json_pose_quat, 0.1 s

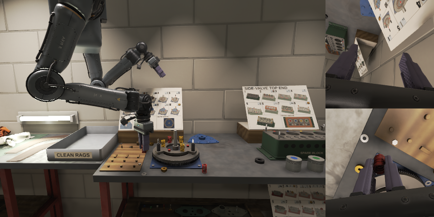R 234 -193 104, 0 0 -100, -28 96 0, 21. L 460 148 432, 59 -14 -79, 23 97 0, 76. Base. Camera 42 -947 419, 35 92 -18, 93 -36 -2
{"right": {"position": [0.234, -0.193, 0.104], "rotation": [0.002, -0.139, 0.990, 0.001], "gripper": 0.021}, "left": {"position": [0.460, 0.148, 0.432], "rotation": [0.319, 0.109, 0.941, -0.036], "gripper": 0.076}, "base": [0.000, 0.000, 0.000]}

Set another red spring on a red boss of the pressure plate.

{"right": {"position": [0.282, -0.185, 0.126], "rotation": [0.002, -0.139, 0.990, 0.000], "gripper": 0.000}}
